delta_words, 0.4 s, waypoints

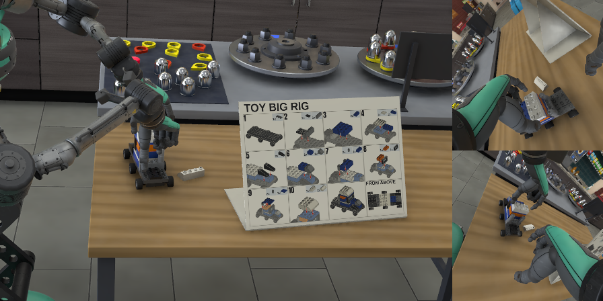R -101 821 1534, 0 100 0, 29 0 96, 51, tips 15 2 124, 15 92 125, 6 44 74, -10 40 66, -22 39 60. L -116 834 1712, -3 100 -3, -95 -4 -31, 49, tips 15 -3 124, 15 -90 125, 6 -44 74, -10 -40 66, -21 -39 59. Base. Camera 969, 4 46 89, 100 -8 0

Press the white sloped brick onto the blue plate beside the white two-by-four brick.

R right 74 down 40 away 140 cw 28 close 1t500500500i500500500m500500500l500500500 L right 82 up 14 away 117 tipaway 1 tipright 1 close 1t500500500i500499500m500500500r500500500l500500499 B500500500
